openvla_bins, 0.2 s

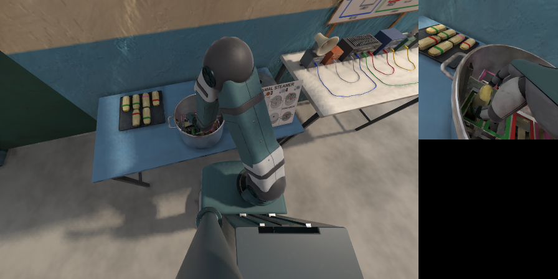R -128 -81 832, -36 44 82, -19 -90 40, 24, tips 16 19 124, 15 74 125, 6 44 66. Base. Head 0 66. Camera 890, 0 -41 -91

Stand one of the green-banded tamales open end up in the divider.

127 128 129 128 128 128 62 128 124 128 128 132 129 128 128 128 128 128 128 128 128
